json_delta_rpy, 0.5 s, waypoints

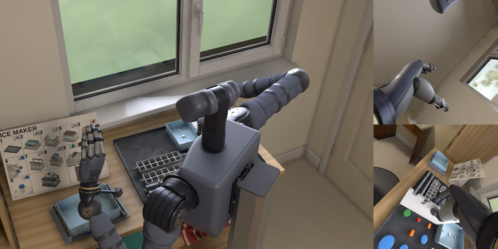R 290 -430 200, -1 0 -100, 52 85 0, 1, tips 15 39 124, 24 55 125, 6 55 125, -10 42 56, -22 42 51. L 392 167 589, 73 -49 47, 56 4 -83, 96, tips 15 12 123, 21 -106 124, 4 -106 125, -13 -107 122, -28 -104 102. Base. Camera -402 930 1532, 39 -66 -64, -85 -53 3

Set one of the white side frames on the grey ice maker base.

{"right": {"position": {"x": 92.7, "y": 172.6, "z": 9.7}, "rotation": {"roll": -0.1, "pitch": -0.3, "yaw": 1.3}, "grip": 0.00, "thumb": {"thumb_x": 1.1, "thumb_y": 15.3, "thumb_z": -5.9}, "index": {"index_x": -1.5, "index_y": -7.3, "index_z": -2.8}, "middle": {"middle_x": -0.6, "middle_y": -7.9, "middle_z": -3.9}, "ring": {"ring_x": -0.1, "ring_y": 0.2, "ring_z": -0.1}, "little": {"little_x": 0.7, "little_y": -0.8, "little_z": 0.7}}, "base": {"forward": -0.1, "left": 0.0, "turn_left": 0.0}}
